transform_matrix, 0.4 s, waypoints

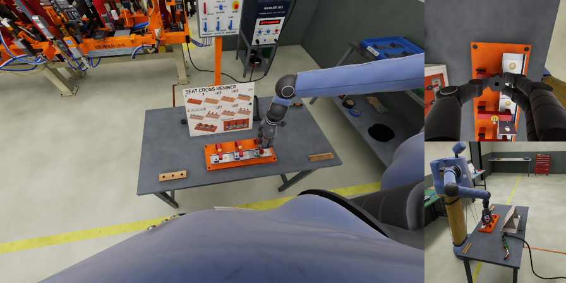R 539 -356 103, 0 0 -100, -100 1 0, 24, tips 0 -23 176, 15 23 178, -15 24 177. Base. Head -8 58. Camera 124 -19 845, 52 -7 -85, -14 -99 -1
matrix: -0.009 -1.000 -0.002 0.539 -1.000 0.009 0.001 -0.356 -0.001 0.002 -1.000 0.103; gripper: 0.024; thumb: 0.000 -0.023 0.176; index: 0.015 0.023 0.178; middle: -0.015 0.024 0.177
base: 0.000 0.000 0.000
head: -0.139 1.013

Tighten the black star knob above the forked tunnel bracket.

matrix: -0.713 -0.702 -0.004 0.539 -0.702 0.713 0.004 -0.356 0.000 0.005 -1.000 0.104; gripper: 0.010; thumb: 0.000 -0.005 0.169; index: 0.015 0.008 0.172; middle: -0.015 0.009 0.172
base: 0.000 0.000 -0.001
head: -0.124 1.008
